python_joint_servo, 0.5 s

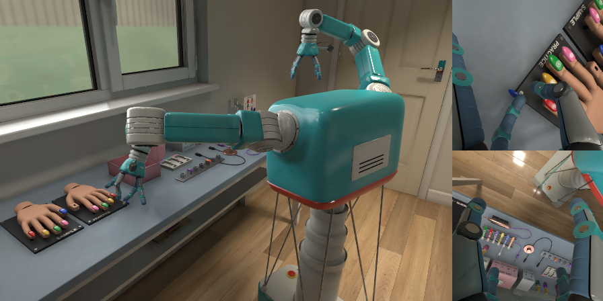R joints 126 68 -68 109 133 -106 -12, 328 -186 372, 0 0 -100, 0 100 0, 126, tips 0 -73 123, 72 0 123, 0 72 123, -72 0 123. L joints 60 95 -73 106 71 -91 -41, 362 601 37, -18 52 -84, -27 79 55, 13, tips 0 14 123, 96 0 109, 0 -13 123, -92 0 112. Torso joints 302. Base. Camera -557 834 560, 76 -53 -37, -57 -82 0
right.servo_j([2.201, 1.184, -1.194, 1.903, 2.323, -1.849, -0.213])
right.gripper.move(0.126)
right.move_thumb(0.000, -0.073, 0.123)
right.move_index(0.072, 0.000, 0.123)
right.move_middle(0.000, 0.072, 0.123)
right.move_ring(-0.072, 0.000, 0.123)
left.servo_j([1.039, 1.660, -1.274, 1.857, 1.231, -1.591, -0.715])
left.gripper.move(0.013)
left.move_thumb(0.000, 0.014, 0.123)
left.move_index(0.096, 0.000, 0.109)
left.move_middle(0.000, -0.013, 0.123)
left.move_ring(-0.092, 0.000, 0.112)
torso.move(0.302)
base.move(0.000, 0.000, 0.000)

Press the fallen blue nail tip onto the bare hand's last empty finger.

right.servo_j([2.202, 1.182, -1.194, 1.902, 2.323, -1.849, -0.213])
left.servo_j([1.037, 1.649, -1.275, 1.857, 1.227, -1.593, -0.706])
left.gripper.move(0.016)
left.move_middle(0.000, -0.015, 0.124)
left.move_ring(-0.096, 0.000, 0.108)
